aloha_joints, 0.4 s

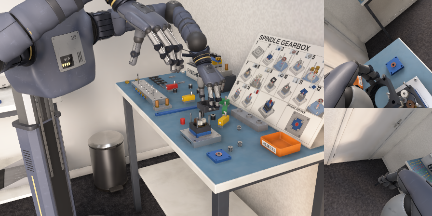R joints 100 43 -67 103 -108 97 -126, 559 -183 384, 0 0 -100, 100 0 0, 96, tips 15 -12 123, 21 106 124, 4 106 125, -13 107 122, -28 104 102. L joints 97 61 -109 112 76 -41 20, 525 206 135, 0 0 -100, -79 61 0, 51, tips 15 -12 124, 24 -78 125, 7 -78 125, -10 -41 57, -21 -40 52. Torso joints 745. Base. Camera 939 -806 575, -47 80 -38, 87 49 -5
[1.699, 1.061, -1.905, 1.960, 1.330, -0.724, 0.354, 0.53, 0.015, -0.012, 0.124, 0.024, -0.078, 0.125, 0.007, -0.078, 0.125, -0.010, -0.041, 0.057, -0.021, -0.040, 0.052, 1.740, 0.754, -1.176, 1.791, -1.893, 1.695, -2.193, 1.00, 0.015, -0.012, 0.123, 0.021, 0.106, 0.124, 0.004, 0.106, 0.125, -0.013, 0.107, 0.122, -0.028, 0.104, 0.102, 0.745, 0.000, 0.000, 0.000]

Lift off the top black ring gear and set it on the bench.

[1.651, 0.954, -1.883, 1.605, 1.625, -0.679, -0.022, 0.37, 0.017, -0.030, 0.122, 0.023, -0.069, 0.124, 0.006, -0.069, 0.123, -0.011, -0.042, 0.057, -0.021, -0.041, 0.052, 1.740, 0.756, -1.175, 1.793, -1.892, 1.696, -2.193, 1.00, 0.015, -0.012, 0.123, 0.021, 0.106, 0.124, 0.004, 0.106, 0.125, -0.013, 0.107, 0.122, -0.028, 0.104, 0.102, 0.745, 0.000, 0.000, 0.000]
